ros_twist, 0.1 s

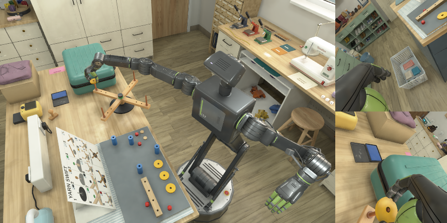R 383 -825 163, -6 -2 -100, 42 -91 -1, 44, tips 15 15 124, 24 74 125, 6 75 125, -10 42 59, -21 41 54. L 200 473 206, 0 1 -100, -98 17 0, 96, tips 15 12 123, 21 -106 124, 4 -106 125, -13 -107 122, -28 -104 102. Base. Camera 814 460 1150, -46 -52 -72, -75 66 0

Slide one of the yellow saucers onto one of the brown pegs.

right_twist: {linear: {x: -0.002, y: -0.004, z: -0.011}, angular: {x: 0.00, y: 0.00, z: 0.00}}
right_gripper: {position: 0.029}
right_thumb: {thumb_x: 0.000, thumb_y: 0.000, thumb_z: 0.000}
right_index: {index_x: 0.000, index_y: 0.000, index_z: 0.000}
right_middle: {middle_x: 0.000, middle_y: 0.000, middle_z: 0.000}
right_ring: {ring_x: 0.000, ring_y: 0.000, ring_z: 0.000}
right_little: {little_x: 0.000, little_y: 0.000, little_z: 0.000}
left_twist: {linear: {x: 0.000, y: 0.000, z: 0.000}, angular: {x: 0.00, y: 0.00, z: 0.00}}
left_gripper: {position: 0.096}
left_thumb: {thumb_x: 0.000, thumb_y: 0.000, thumb_z: 0.000}
left_index: {index_x: 0.000, index_y: 0.000, index_z: 0.000}
left_middle: {middle_x: 0.000, middle_y: 0.000, middle_z: 0.000}
left_ring: {ring_x: 0.000, ring_y: 0.000, ring_z: 0.000}
left_little: {little_x: 0.000, little_y: 0.000, little_z: 0.000}
cmd_vel: {linear: {x: 0.000, y: 0.000}, angular: {z: 0.00}}
